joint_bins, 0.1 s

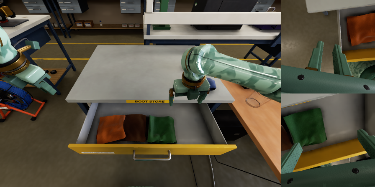R joints 90 41 -77 115 127 -133 120, 472 -193 888, 4 -14 -99, 0 -99 14, 110. L joints 81 70 -51 120 130 -128 72, 468 346 965, 18 1 -98, -33 -94 -7, 20. Torso joints 230. Base. Head 0 49. Camera 192 0 1260, 66 0 -75, 0 -100 0

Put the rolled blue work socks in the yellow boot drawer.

125 135 136 125 128 127 117 255 128 128 128 128 128 128 128 47 128 128 128 128 128 128
